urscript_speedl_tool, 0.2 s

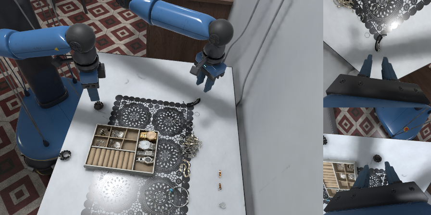R -187 657 527, 0 100 0, -16 0 99, 44. L 190 657 577, 0 100 0, -59 0 81, 30. Camera 745, 5 81 58, 100 -6 0

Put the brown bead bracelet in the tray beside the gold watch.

speedl(in_tool([0.000, 0.002, 0.091, 0.00, 0.00, 0.00]), a=5) # right
rq_move(135) # right
speedl(in_tool([0.000, 0.000, 0.093, 0.00, 0.00, 0.00]), a=5) # left
rq_move(174) # left
